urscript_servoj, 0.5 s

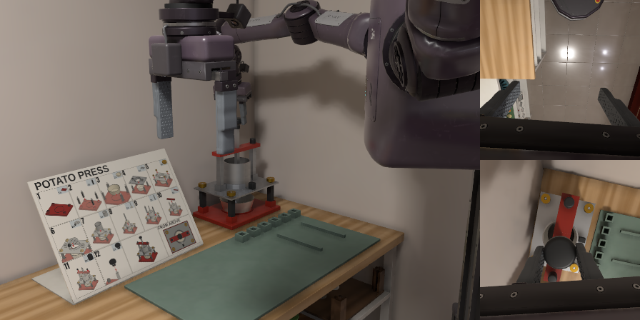R joints 107 55 -134 34 -80 16 -4, 475 -688 321, -8 -23 -97, -95 30 0, 43. L joints 167 51 -144 123 -81 41 -165, 379 278 482, 0 0 -100, -78 62 0, 110. Torso joints 927. Base. Camera 232 876 615, 14 -96 -26, -99 -14 -1
servoj([1.8701, 0.9525, -2.3435, 0.5943, -1.3928, 0.2867, -0.0702]) # right
rq_move(156) # right
servoj([2.9164, 0.8919, -2.5116, 2.1495, -1.4178, 0.7157, -2.8789]) # left
rq_move(0) # left
set_torso([0.927])
set_base([0.000, 0.000, 0.0000])

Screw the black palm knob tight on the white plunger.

servoj([1.8598, 0.9412, -2.3473, 0.5686, -1.3939, 0.3040, -0.0811]) # right
rq_move(162) # right
servoj([2.9182, 0.8933, -2.5112, 2.1517, -1.4184, 0.7157, -2.8782]) # left
